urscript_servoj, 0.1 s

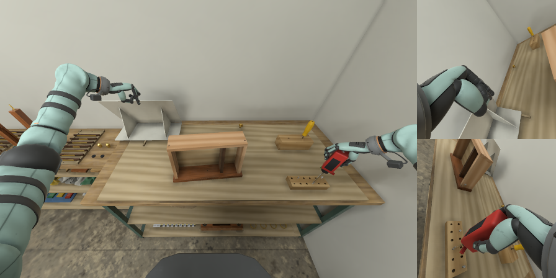R joints 20 69 -6 71 128 -91 -30, 449 -507 223, -2 5 -100, 71 71 2, 37, tips 12 14 104, 17 64 105, 3 63 106. L joints 63 46 -14 50 115 -88 -18, 644 300 375, 17 -30 -94, -67 66 -33, 0, tips 18 -37 68, 15 -40 105, 5 -37 63. Torso joints 386. Base. Head 0 42. Camera 86 -2 683, 73 0 -68, 0 -100 0
servoj([0.3547, 1.2117, -0.1006, 1.2343, 2.2257, -1.5815, -0.5209]) # right
rq_move(139) # right
set_thumb([0.012, 0.014, 0.104]) # right
set_index([0.017, 0.064, 0.105]) # right
set_middle([0.003, 0.063, 0.106]) # right
servoj([1.0987, 0.7979, -0.2468, 0.8693, 2.0014, -1.5353, -0.3058]) # left
rq_move(255) # left
set_thumb([0.018, -0.037, 0.068]) # left
set_index([0.015, -0.040, 0.105]) # left
set_middle([0.005, -0.037, 0.063]) # left
set_torso([0.386])
set_base([0.000, 0.000, 0.0000])
set_head([-0.0014, 0.7325])

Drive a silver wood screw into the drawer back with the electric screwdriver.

servoj([0.3613, 1.2228, -0.1009, 1.2390, 2.2363, -1.5899, -0.5084]) # right
rq_move(187) # right
set_thumb([0.013, 0.035, 0.099]) # right
set_index([0.017, 0.052, 0.103]) # right
set_middle([0.003, 0.054, 0.103]) # right
servoj([1.0979, 0.7983, -0.2464, 0.8700, 2.0018, -1.5353, -0.3060]) # left
set_thumb([0.018, -0.037, 0.067]) # left
set_base([0.000, 0.000, 0.0001])
